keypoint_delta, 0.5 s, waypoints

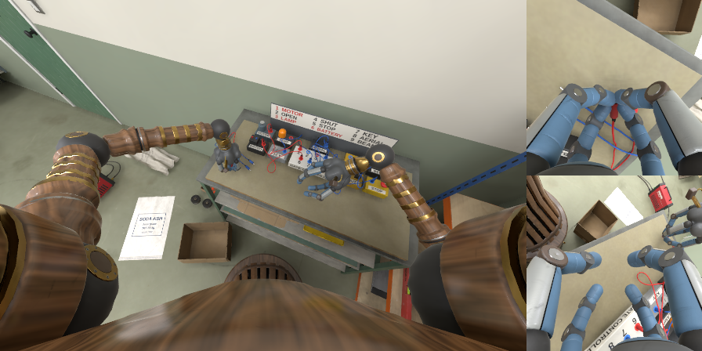R 181 703 359, -71 71 0, 0 0 100, 58, tips 0 -39 179, 39 0 179, 0 38 179, -39 0 179. L -168 847 536, 2 100 0, -66 1 -75, 9, tips 0 13 174, 10 0 173, 3 -16 175, -16 4 176. Base. Head 0 60. Camera 919, 0 87 50, 100 0 0

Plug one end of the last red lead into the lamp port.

R499499499499501495500500504t500501500i500500500m500500500r500500500 L479474369558497516557488485t500499500i498500499m497508496r508496495 B500500500 E501500
